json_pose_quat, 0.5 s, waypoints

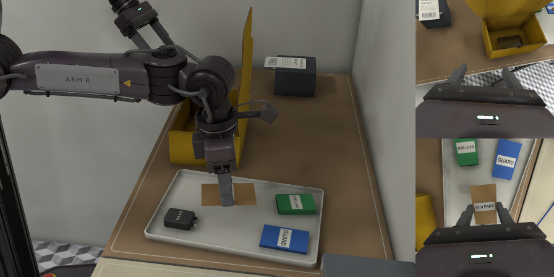R 430 -276 73, 13 -1 -99, -8 -100 0, 55. L 321 211 158, 58 -33 -74, -50 -87 0, 83. Base. Camera 336 -977 593, 7 86 -51, 100 -9 -1
{"right": {"position": [0.430, -0.276, 0.073], "rotation": [0.004, 0.997, -0.039, 0.064], "gripper": 0.055}, "left": {"position": [0.321, 0.211, 0.158], "rotation": [0.093, 0.902, -0.239, 0.347], "gripper": 0.083}, "base": [0.000, 0.000, 0.000]}

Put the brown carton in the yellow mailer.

{"right": {"position": [0.376, -0.164, 0.120], "rotation": [0.006, 0.960, 0.261, 0.098], "gripper": 0.052}, "left": {"position": [0.321, 0.212, 0.158]}}
